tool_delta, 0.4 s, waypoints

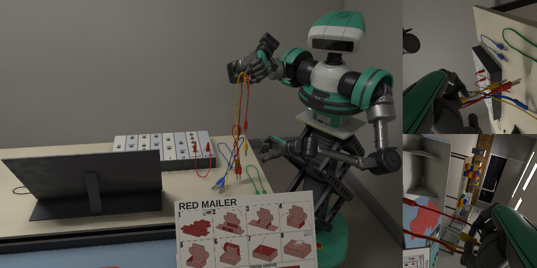R 158 443 1219, -81 46 -36, 40 -1 -92, 1, tips 18 35 106, 18 57 108, 6 45 63, -11 42 56, -22 42 51. L 227 751 1196, -90 44 -2, 3 0 -100, 18, tips 17 -24 107, 17 -70 108, 6 -44 74, -10 -40 66, -21 -39 59. Base. Camera 924, 0 48 88, 100 0 0

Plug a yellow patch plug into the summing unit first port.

R496500498499498499499t502518489i503483488m500500500r500500500l500500500 L500498502501500501499t500500500i500500500m500500500r500499500l500500500 B500500500
